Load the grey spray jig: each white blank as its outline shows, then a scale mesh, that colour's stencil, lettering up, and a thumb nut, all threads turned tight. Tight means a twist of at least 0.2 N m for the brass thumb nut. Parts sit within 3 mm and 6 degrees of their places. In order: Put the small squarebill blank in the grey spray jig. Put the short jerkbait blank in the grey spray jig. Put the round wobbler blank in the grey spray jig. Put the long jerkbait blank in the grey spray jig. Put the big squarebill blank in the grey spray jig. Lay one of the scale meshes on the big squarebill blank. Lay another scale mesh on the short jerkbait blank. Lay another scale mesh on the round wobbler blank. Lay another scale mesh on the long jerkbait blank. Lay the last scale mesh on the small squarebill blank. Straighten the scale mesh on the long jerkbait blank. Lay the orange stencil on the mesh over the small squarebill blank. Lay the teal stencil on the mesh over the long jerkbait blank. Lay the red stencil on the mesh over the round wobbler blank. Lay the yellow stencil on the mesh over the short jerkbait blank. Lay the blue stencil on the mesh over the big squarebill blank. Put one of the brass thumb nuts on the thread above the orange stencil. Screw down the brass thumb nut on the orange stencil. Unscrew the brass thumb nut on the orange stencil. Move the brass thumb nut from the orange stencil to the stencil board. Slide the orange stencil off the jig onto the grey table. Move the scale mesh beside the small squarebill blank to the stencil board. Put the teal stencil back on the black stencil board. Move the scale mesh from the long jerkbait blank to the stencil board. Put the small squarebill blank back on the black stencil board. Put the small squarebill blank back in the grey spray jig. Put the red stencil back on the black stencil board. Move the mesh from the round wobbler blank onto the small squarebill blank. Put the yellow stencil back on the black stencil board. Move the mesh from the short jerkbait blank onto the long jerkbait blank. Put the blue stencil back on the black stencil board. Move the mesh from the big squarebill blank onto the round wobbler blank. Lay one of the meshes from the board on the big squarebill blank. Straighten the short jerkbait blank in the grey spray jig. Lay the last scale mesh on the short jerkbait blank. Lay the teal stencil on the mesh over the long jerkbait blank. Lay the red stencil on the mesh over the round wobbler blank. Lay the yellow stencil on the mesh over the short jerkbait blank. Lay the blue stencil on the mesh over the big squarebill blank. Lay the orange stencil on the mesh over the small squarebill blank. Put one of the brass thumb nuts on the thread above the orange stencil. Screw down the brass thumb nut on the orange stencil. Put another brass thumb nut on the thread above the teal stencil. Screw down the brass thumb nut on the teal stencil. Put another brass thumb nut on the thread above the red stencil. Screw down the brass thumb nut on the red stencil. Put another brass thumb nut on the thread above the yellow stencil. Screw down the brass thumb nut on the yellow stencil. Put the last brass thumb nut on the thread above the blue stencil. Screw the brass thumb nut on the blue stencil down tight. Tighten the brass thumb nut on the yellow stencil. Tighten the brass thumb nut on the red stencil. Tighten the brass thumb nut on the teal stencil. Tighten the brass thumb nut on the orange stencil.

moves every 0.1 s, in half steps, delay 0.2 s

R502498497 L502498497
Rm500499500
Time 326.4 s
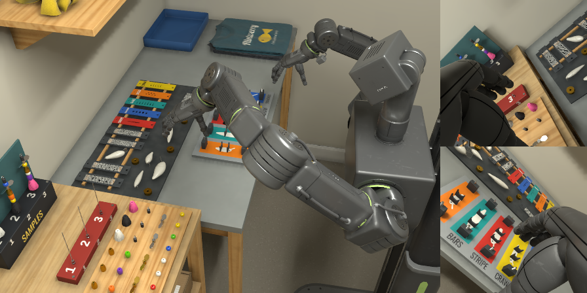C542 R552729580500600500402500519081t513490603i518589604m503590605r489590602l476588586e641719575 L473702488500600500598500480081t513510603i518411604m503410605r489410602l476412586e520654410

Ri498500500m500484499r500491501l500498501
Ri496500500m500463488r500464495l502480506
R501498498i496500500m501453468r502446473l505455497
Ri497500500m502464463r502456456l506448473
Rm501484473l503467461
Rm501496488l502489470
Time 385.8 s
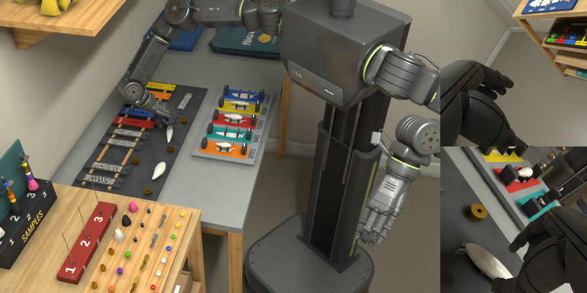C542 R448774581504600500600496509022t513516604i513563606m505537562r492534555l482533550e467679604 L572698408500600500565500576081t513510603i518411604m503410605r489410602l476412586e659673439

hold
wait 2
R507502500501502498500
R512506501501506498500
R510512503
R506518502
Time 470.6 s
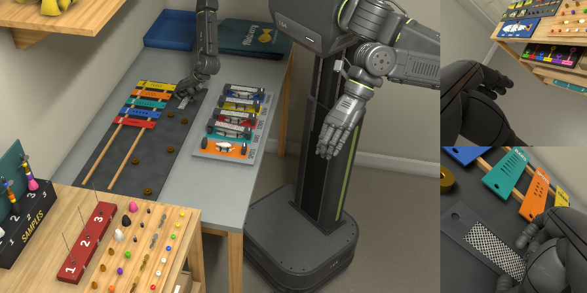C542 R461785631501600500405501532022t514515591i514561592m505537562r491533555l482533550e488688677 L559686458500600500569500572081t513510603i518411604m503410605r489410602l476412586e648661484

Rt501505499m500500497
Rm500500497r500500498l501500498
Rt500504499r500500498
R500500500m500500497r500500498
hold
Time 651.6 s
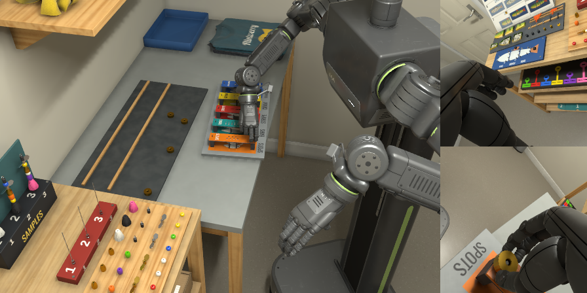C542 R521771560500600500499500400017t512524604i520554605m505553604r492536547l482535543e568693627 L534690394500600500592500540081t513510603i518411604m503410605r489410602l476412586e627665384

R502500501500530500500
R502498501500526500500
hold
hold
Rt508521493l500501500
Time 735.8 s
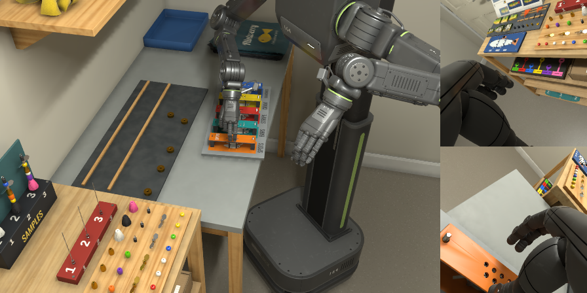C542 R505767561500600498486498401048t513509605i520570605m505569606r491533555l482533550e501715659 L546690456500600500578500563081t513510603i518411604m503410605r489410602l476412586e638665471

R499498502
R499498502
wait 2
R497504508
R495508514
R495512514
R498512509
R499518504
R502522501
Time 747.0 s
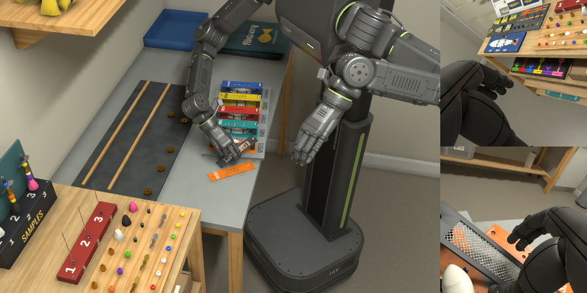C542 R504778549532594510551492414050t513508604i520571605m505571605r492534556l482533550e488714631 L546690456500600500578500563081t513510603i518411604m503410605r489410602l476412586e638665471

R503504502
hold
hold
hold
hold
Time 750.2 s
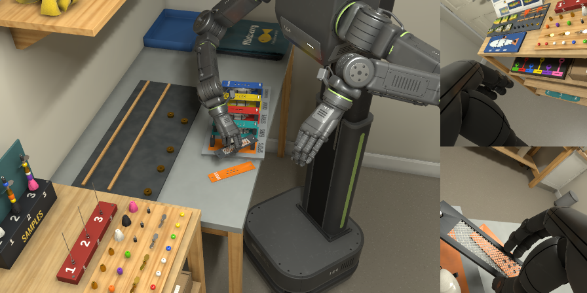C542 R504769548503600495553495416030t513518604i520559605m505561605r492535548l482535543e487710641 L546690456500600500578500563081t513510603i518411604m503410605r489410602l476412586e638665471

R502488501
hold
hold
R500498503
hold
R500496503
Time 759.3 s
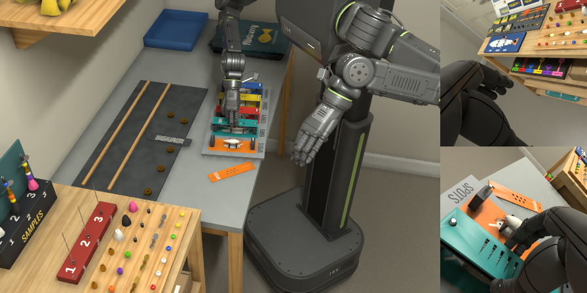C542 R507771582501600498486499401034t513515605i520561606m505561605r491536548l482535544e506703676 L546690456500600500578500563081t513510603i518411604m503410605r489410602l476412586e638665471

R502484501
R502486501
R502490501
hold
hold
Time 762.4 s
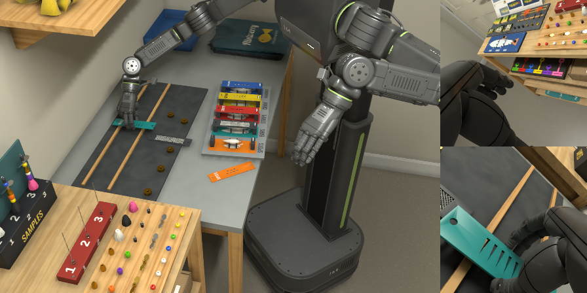C542 R416779590503600497474498403034t513515604i520561605m506561605r491536547l481535543e480703638 L546690456500600500578500563081t513510603i518411604m503410605r489410602l476412586e638665471

Rt500510499i500495500m499495499
Rt500503500i500498500m500498500
Rt500499500i500501500m500501500
R502500501500500497500t500499500
Rt500499500i500502500m500502500
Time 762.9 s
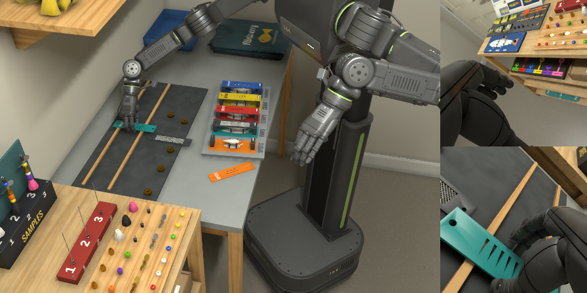C542 R416781590503600497474498403035t513514605i520561606m506561606r491536547l481535543e480703637 L546690456500600500578500563081t513510603i518411604m503410605r489410602l476412586e638665471

R502498501t500498500i500503500m500503500
Rt500495500i500506500m500507500r500499501l500500501
Ri500506500r500500503
Rt500497500r500499504l501498504
Rl500499503
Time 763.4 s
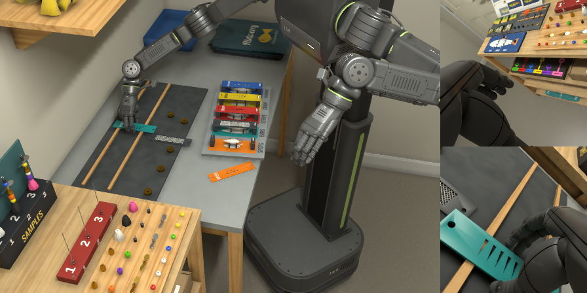C542 R416781590504600497474498403044t513510605i520566605m506567606r491536548l481535543e480703636 L546690456500600500578500563081t513510603i518411604m503410605r489410602l476412586e638665471

Rr500497504l501499505
Rr500498503
R504498501r500499503l501499502
Rt500501500l500500501
R503498502l500500501
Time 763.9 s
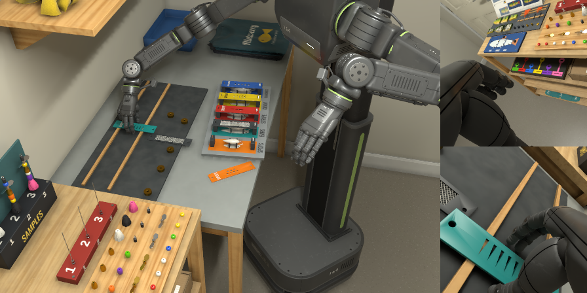C542 R416781590504600497474498403049t513508605i520569605m506570606r491533554l482533549e480703636 L546690456500600500578500563081t513510603i518411604m503410605r489410602l476412586e638665471

Rr500500501
hold
hold
R502484501
R504468501
R517444500e504474570
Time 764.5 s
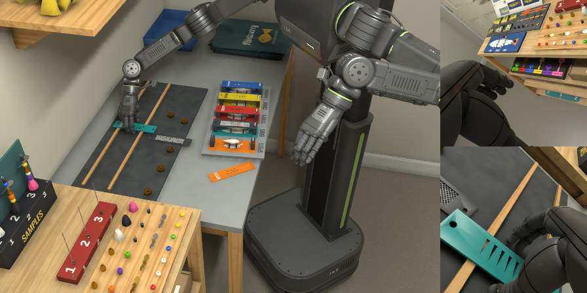C542 R416780590504600497474498403048t513509605i520569605m506570606r491533555l482533550e480703637 L546690456500600500578500563081t513510603i518411604m503410605r489410602l476412586e638665471

R538426498500498503500
R581426495
R619436490499496502500
R648456487498494499500
R661472484498492499500
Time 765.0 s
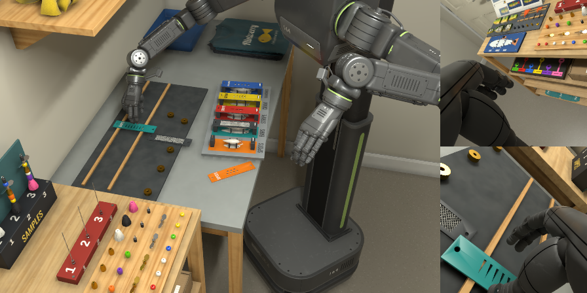C542 R427767590502600498475499403048t513509605i520569605m506570606r491533555l482533550e483696657 L546690456500600500578500563081t513510603i518411604m503410605r489410602l476412586e638665471

R666486483500492500500
R666492483500492500500
R666496483497492500500
R666498483497492500500
R666500483
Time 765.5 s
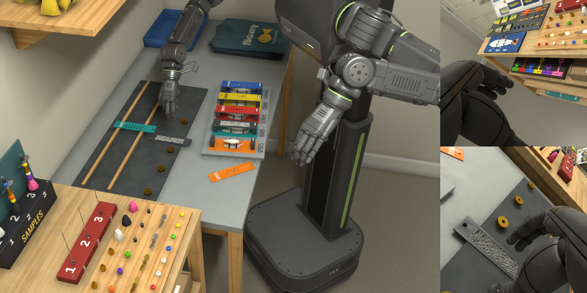C542 R461763586500600499480499402048t513509605i520569605m506570606r491533555l482533550e490690673 L546690456500600500578500563081t513510603i518411604m503410605r489410602l476412586e638665471

R663500484500494500500
R659498483500494500500
R649498483
R623504488499496502500
R592510490
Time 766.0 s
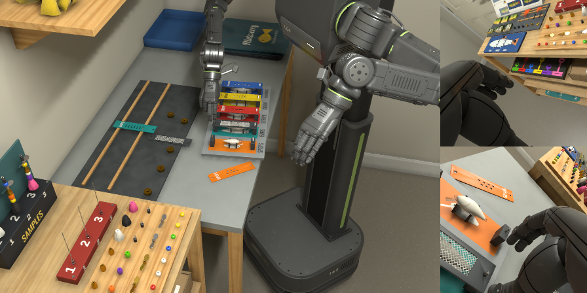C542 R495763583500600499485499401048t513509605i520569605m506570606r491533555l482533550e499695677 L546690456500600500578500563081t513510603i518411604m503410605r489410602l476412586e638665471

R555518496
R526524499
R509520502
hold
hold
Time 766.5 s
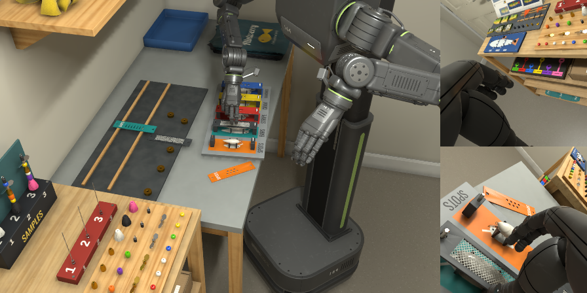C542 R507767582499600498486498401048t513509605i520569605m506570606r491533555l482533550e505701677 L546690456500600500578500563081t513510603i518411604m503410605r489410602l476412586e638665471

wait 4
R499500502
hold
hold
hold
R500506503
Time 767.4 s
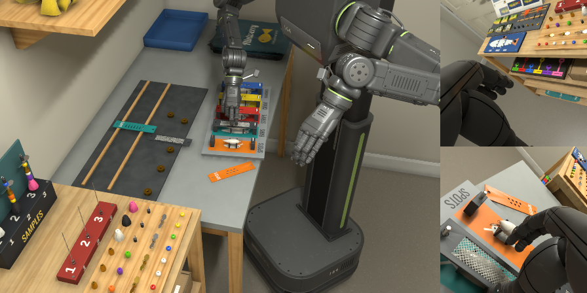C542 R507768582499600498486498401048t513509605i520569605m506570606r491533555l482533550e505702677 L546690456500600500578500563081t513510603i518411604m503410605r489410602l476412586e638665471

R500512503
R500520503
R502524501
R502524501501500498500
R502520501
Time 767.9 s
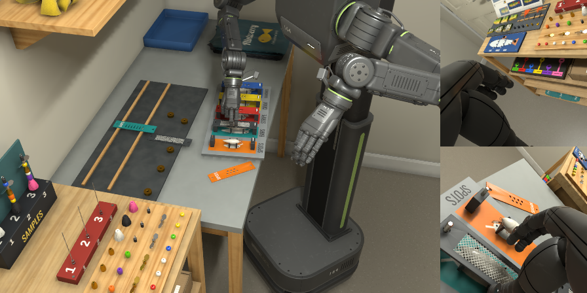C542 R507770582499600498486498401048t513509605i520569605m506570606r491533555l482533550e505703676 L546690456500600500578500563081t513510603i518411604m503410605r489410602l476412586e638665471

R502514501
R500508503t500502500i500497500m500497500
R500504503498500499500t500504500i500495500m500494500
Rt500504500i500495500
Rt500504500i500495500m500494500
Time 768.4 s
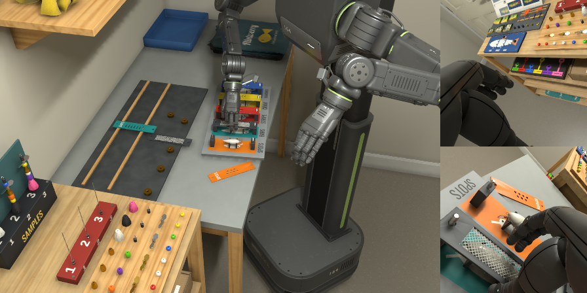C542 R507774582500600498486498401044t513510605i520567605m506567606r491533555l482533550e506704676 L546690456500600500578500563081t513510603i518411604m503410605r489410602l476412586e638665471

Rt500504500i500495500m500494500
Rt499504500i500495500m500494500
Rt499500500i500495500m500499500
Rt500503500i500499500m500498499
Rt501508499i500497499m499495498r500501499l500500499
Rt501514498i499495499m499493498r500500497l501500498
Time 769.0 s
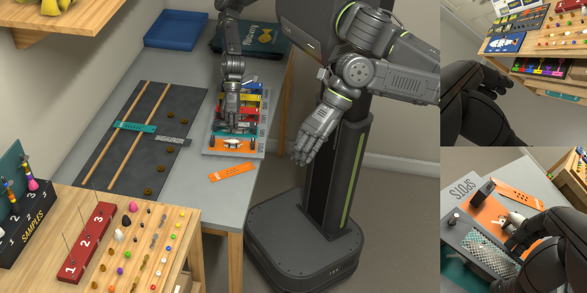C542 R507774582501600498486498401035t513514605i520561605m505561606r491534555l482533550e506704676 L546690456500600500578500563081t513510603i518411604m503410605r489410602l476412586e638665471

hold
R502498501t501514498i499493499m500492498r500500498l501500498
R502496501r500500498l501500498
R502494501r500500498
R502490501r500500498l500500498
R502488501
R502486501r500500498l500500498
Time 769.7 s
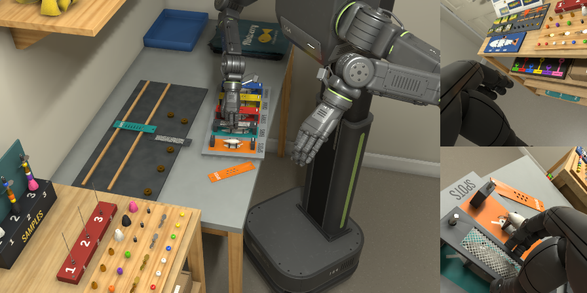C542 R507773582501600498486498401034t513514605i520560606m505560606r492534551l483533547e505703676 L546690456500600500578500563081t513510603i518411604m503410605r489410602l476412586e638665471

R502484501
R502484501
R502482501r500501498l500501499
R502482501
R500486503
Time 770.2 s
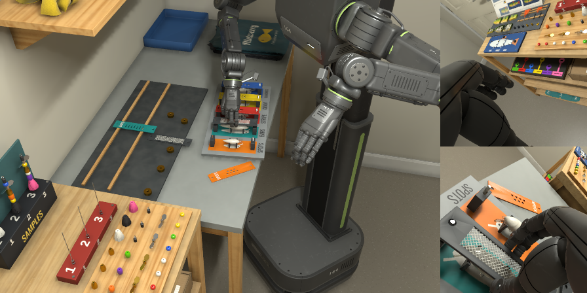C542 R507770582501600498486498401034t513514605i520560606m505560606r492533549l482533544e505702676 L546690456500600500578500563081t513510603i518411604m503410605r489410602l476412586e638665471

hold
hold
R502498501r500501499l500501499
hold
hold
hold
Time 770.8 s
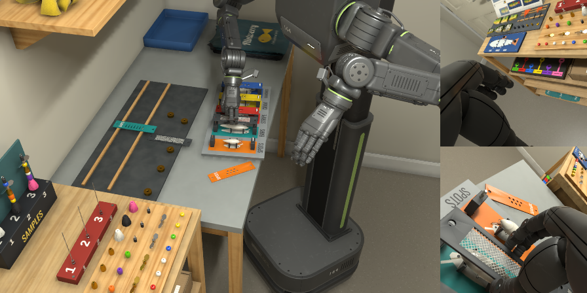C542 R507768582501600498486498401034t513514605i520560606m505560606r492535547l482535543e504701677 L546690456500600500578500563081t513510603i518411604m503410605r489410602l476412586e638665471

R502486501
R499474502
R486470505
R470476510
R439486519500502500500
R404494529
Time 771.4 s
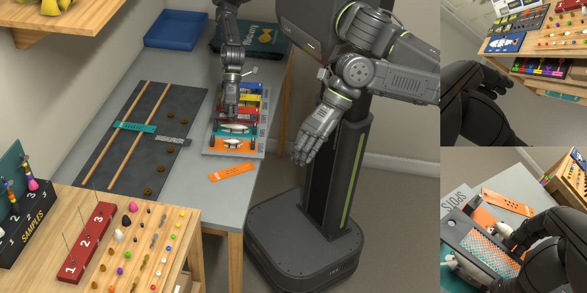C542 R505764582501600498486498401034t513514605i520560606m505560606r492535547l482535543e503699678 L546690456500600500578500563081t513510603i518411604m503410605r489410602l476412586e638665471

R376498538500504500500
R356498543500506500500
R348498545500508500500
R345498545498508499500
R344498544497508500500
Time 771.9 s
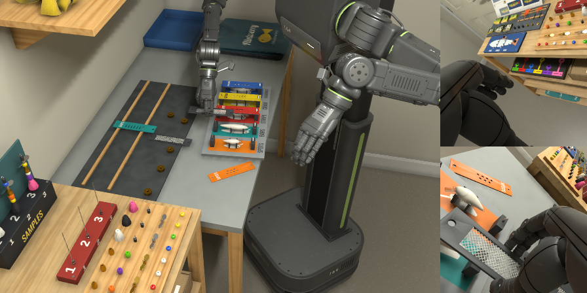C542 R480763589501600499483499401034t513514605i520560606m505560606r492535547l482535543e495688679 L546690456500600500578500563081t513510603i518411604m503410605r489410602l476412586e638665471

R344498544499508502500
R345500545499508502500
R348504545
R349514543499506502500
R356528541
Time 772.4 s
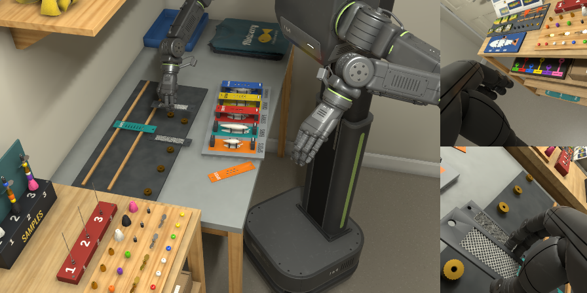C542 R445764599501600498478498403034t513514605i520560606m505560606r492535547l482535543e489687674 L546690456500600500578500563081t513510603i518411604m503410605r489410602l476412586e638665471

R381548534500504500500
R414564526500504500500
R452564514
R482556507
R499542502
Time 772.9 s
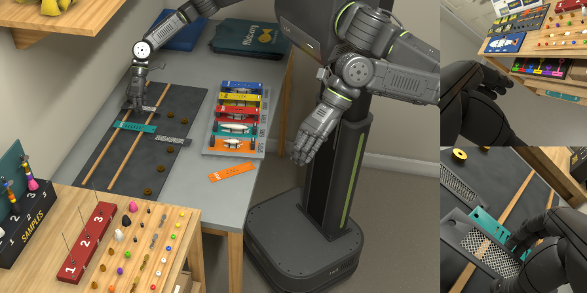C542 R421774605501600497475497403034t513514605i520560606m505560606r492535547l482535543e484698657 L546690456500600500578500563081t513510603i518411604m503410605r489410602l476412586e638665471

R504530501
R504520501
R502514501
R502510501
Rt500511498i500495499m500495499r500501500
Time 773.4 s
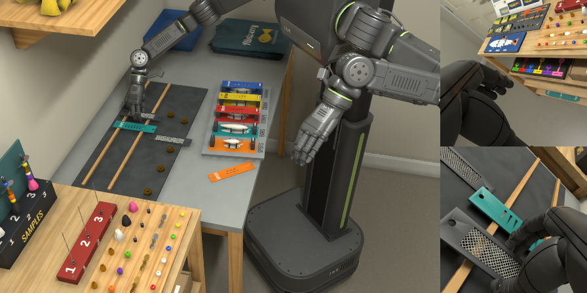C542 R420780605501600497475498403034t513514605i520560606m505560606r492535547l482535543e484701652 L546690456500600500578500563081t513510603i518411604m503410605r489410602l476412586e638665471

Rt500504500i500498500m500498500
R502500501500500497500t500499500i500501500m500501500r500499500
Rt500499500i500501500m500501500r500499500
Rt500498500i500502500m500502500
Rt500498500i500503500m500502500
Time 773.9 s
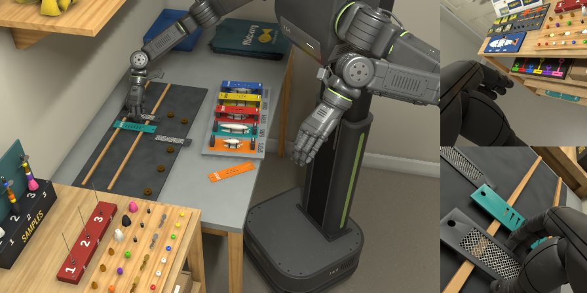C542 R420781605502600497474498403037t513512605i520561606m506561606r492535547l482535543e484702651 L546690456500600500578500563081t513510603i518411604m503410605r489410602l476412586e638665471

Rt500495500i500507500m500507500r500500501l500500501
Ri500507499m500508499r500499503
Rt500498499r499501504l500498504
Ri500502500r500499505l501497504
Rt500501500l501499504
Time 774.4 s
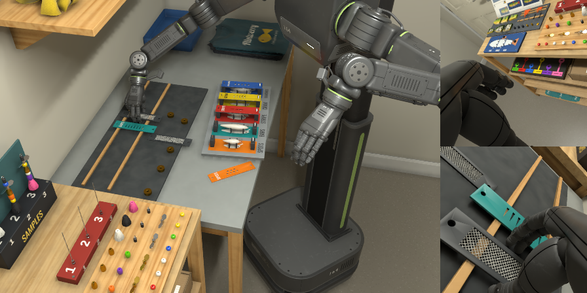C542 R420781605502600497475498403049t513508605i520569605m506569605r492534549l482535544e483702651 L546690456500600500578500563081t513510603i518411604m503410605r489410602l476412586e638665471

R503498500r500500502l501500503
Rm500499500r500500502
hold
R503498502r500500502l500500501
hold
hold
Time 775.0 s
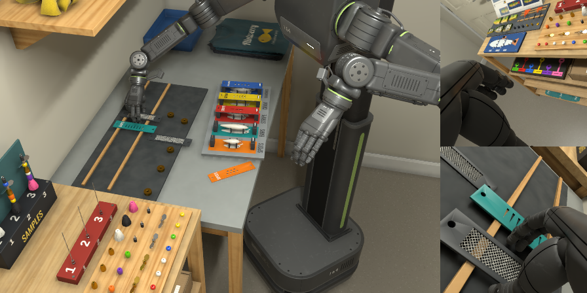C542 R420781605502600497475498403048t513509605i520570606m506570605r492534554l482533549e484702651 L546690456500600500578500563081t513510603i518411604m503410605r489410602l476412586e638665471

hold
R502484501t500504500i500495500m500495500
R504466501e497476528
R518440493498498503500t500504500i500495500m500495500
R540424482495496504500t500504500i500496500m500496500
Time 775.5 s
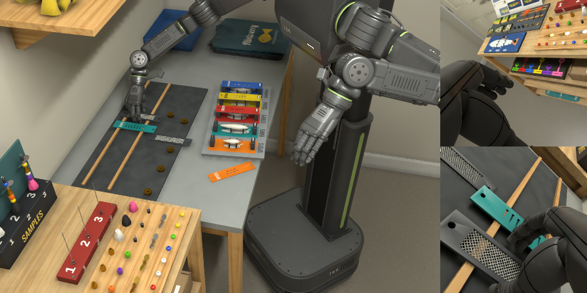C542 R420779605502600497475498403042t513511605i520566606m506566605r492534555l482533550e483701653 L546690456500600500578500563081t513510603i518411604m503410605r489410602l476412586e638665471

R578424465489494505500t500504500
R611436450484494505500
R635456438481492506500t500508499i500495499m500496499r500500499l500500499
R644472432478490506500t500501500i500499500m500499500r500500501l500500501
R646484429475488507500
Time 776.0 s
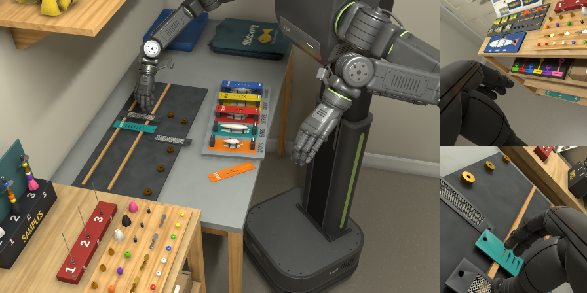C542 R436765598498599490478490403032t513517605i520561605m506562605r492534555l482533550e488691670 L546690456500600500578500563081t513510603i518411604m503410605r489410602l476412586e638665471

R646492429475488507500r500500501l500500501e521494525
R645498431474488505500i500501500e515502513
R646498429474488505500e518516506
R648500427475488504500
R649498426476488505500
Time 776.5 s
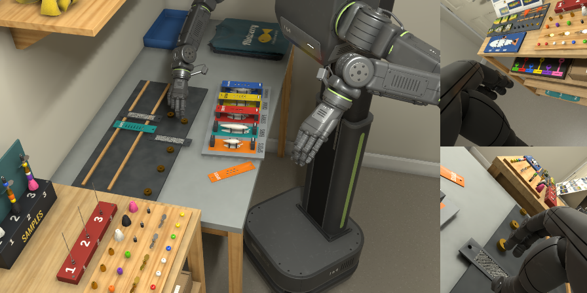C542 R467764583494596473487473405032t513517605i520561605m506561605r492534556l482533550e493690676 L546690456500600500578500563081t513510603i518411604m503410605r489410602l476412586e638665471

R649498428476490505500
R641502433479492505500
R620512444485494504500
R595522455488496503500
R559532474
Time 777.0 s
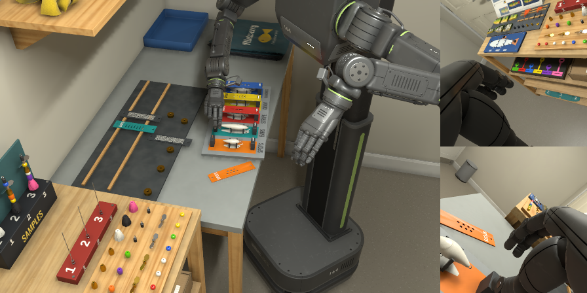C542 R497764567494591458495458410032t513517605i520562605m506561605r492534556l482533550e512708675 L547690456500600500578500563081t513510603i518411604m503410605r489410602l476412586e638664471

R529536487
R510526497
R502514501500498500500
R500504503
hold
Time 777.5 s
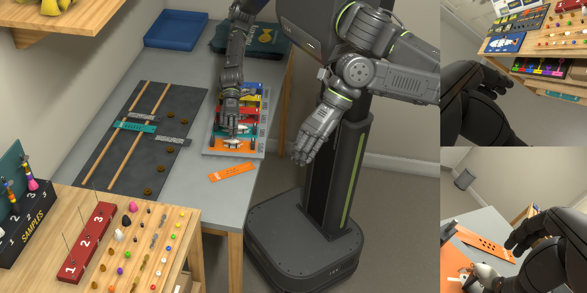C542 R505770563493589455496455411032t513517605i520562605m506561605r492534556l482533550e517714672 L546690456500600500578500563081t513510603i518411604m503410605r489410602l476412586e638664471

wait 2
Rt499497500i499504501m499497498
Rt500489501i498513502m499486489
Rt500481500i495521500m499477474
Rt501480499i495519498m500480467
Rt500485499i495514497m501489472
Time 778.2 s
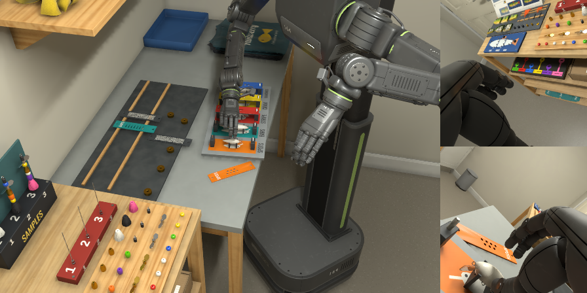C542 R505770563494589455497455411038t512510606i519570607m505552598r492534556l482533550e517714672 L546690456500600500578500563081t513510603i518411604m503410605r489410602l476412586e638664471

Rt500490498i497508498
Rt500494499m500499494
Rt500497499m500500496
Rt500505501i500497501m500501497
Rt500512501i500492501
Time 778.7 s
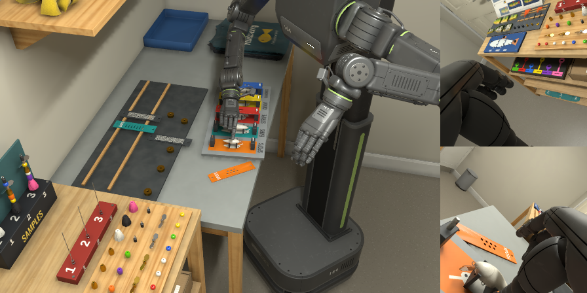C542 R505770563494589455497455411060t513490603i513588604m505536565r492534556l482533550e517714672 L546690456500600500578500563081t513510603i518411604m503410605r489410602l476412586e638664471

R502500501500500497500t500514501i500488501
Rt500511500i500489500
Rt500510500
Rt500512500i500494499
R500498503t500511500i500490500
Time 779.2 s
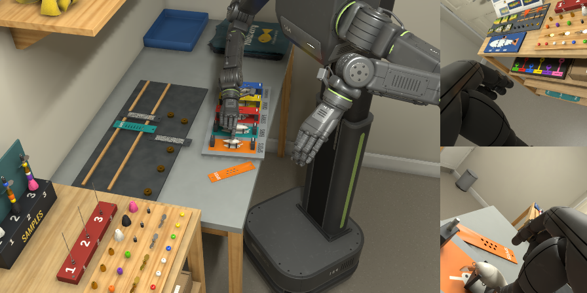C542 R505770563495589455496455411037t513506605i513573606m505537563r492534556l482533550e516714672 L546690456500600500578500563081t513510603i518411604m503410605r489410602l476412586e638664471

Rt500499500i500499500
Rt500503499i500495499m500500499r500500499l500500499
Rt500500499i500498500m500500499
Rt500504500i500495500m500499500
Rt500501500i500499500m500500501
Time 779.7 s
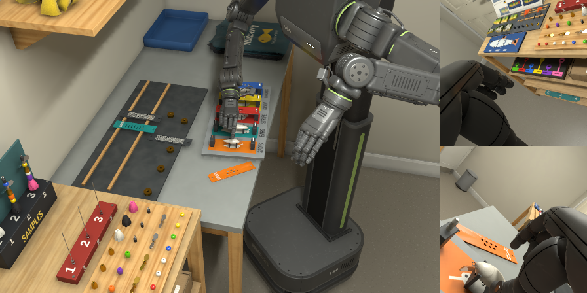C542 R505770563495589455496455411024t513515604i513566605m505537562r492534555l482533550e516713672 L546690456500600500578500563081t513510603i518411604m503410605r489410602l476412586e638664471

R502500501t500506499i500494499m500500499
R503502500505498504500t499500500i500499500m500501500r500500501
R503504500508496506500t500504500i500495500m500500499r499500500
R501510498508496506500t500499501i500500501m500500501
R501516498
R501522498
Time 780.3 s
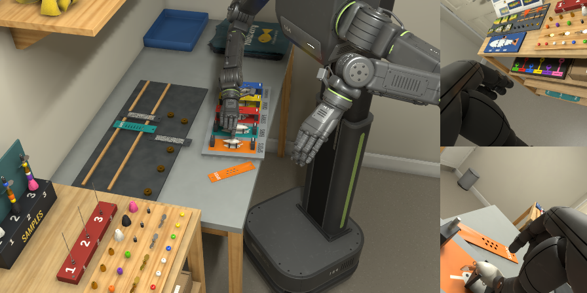C542 R505770563494590458498457410018t513518604i513561605m505537562r491534555l482533550e517714671 L546690456500600500578500563081t513510603i518411604m503410605r489410602l476412586e638664471

R500524500t500499500r501500500l501500501
R500520500
R500516500
R500510500
Rt500504500i500495500
